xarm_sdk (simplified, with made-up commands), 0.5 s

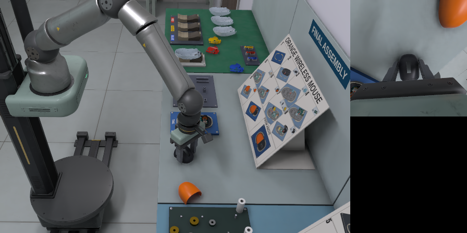R 554 -296 820, 0 0 -100, -74 -67 0, 52. Base. Camera 494 -1045 1648, 2 75 -66, 100 0 2
arm.set_servo_cartesian([553.6, -295.7, 820.2, 179.8, 0.2, -47.6])
arm.set_gripper_position(401)
base.move(0.0, 0.0, 0.0)

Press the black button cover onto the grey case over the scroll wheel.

arm.set_servo_cartesian([572.5, -252.6, 869.7, 179.9, 0.1, -35.5])
arm.set_gripper_position(382)
base.move(0.0, 0.1, 0.0)
